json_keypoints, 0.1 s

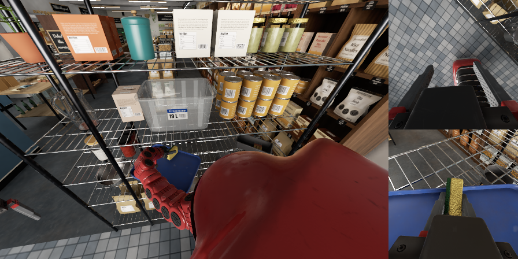R 637 -477 54, 7 -80 -60, -100 -9 0, 28. L 655 169 247, 0 0 -100, 0 -100 0, 80. Camera 137 -69 748, 47 -63 -62, -80 -60 0
{"right": {"points": [628.0, -381.8, 126.4, 660.6, -475.0, 54.2, 612.9, -479.5, 54.3]}, "left": {"points": [655.1, 169.4, 367.3, 654.8, 119.4, 247.3, 654.8, 219.4, 247.2]}}

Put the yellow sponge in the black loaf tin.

{"right": {"points": [627.3, -380.8, 127.8, 659.8, -474.5, 56.5, 613.9, -479.0, 56.4]}, "left": {"points": [655.0, 169.5, 367.2, 654.9, 119.5, 247.2, 654.9, 219.5, 247.2]}}
